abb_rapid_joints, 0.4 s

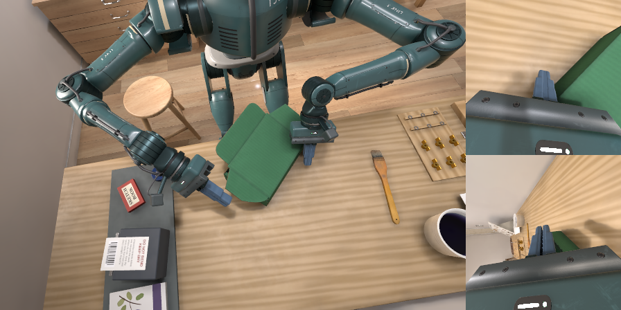R joints 74 60 -71 108 89 -36 58, 555 -148 146, 56 66 -50, 5 -62 -78, 2. L joints 85 41 -95 124 -129 78 -100, 458 101 36, 53 -9 -85, -16 -99 1, 0. Torso joints 284. Base. Camera 680 -102 680, -40 -2 -91, 16 98 -9
T_ROB_R: MoveAbsJ [73.6,59.8,-71.4,107.6,88.8,-36.5,58.0], vmax, fine, tool0;
T_ROB_R: g_MoveTo 1.6;
T_ROB_L: MoveAbsJ [85.4,40.6,-94.8,124.0,-128.9,77.6,-100.4], vmax, fine, tool0;
T_ROB_L: g_MoveTo 0.0;
Set_torso [284.5];
Set_base [0.0,0.0,0.0];

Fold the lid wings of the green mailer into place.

T_ROB_R: MoveAbsJ [75.0,57.9,-68.0,98.0,105.7,-51.2,27.5], vmax, fine, tool0;
T_ROB_R: g_MoveTo 13.7;
T_ROB_L: MoveAbsJ [87.2,41.8,-93.8,123.8,-126.7,78.2,-102.5], vmax, fine, tool0;
T_ROB_L: g_MoveTo 0.1;
Set_base [0.0,-0.1,0.0];
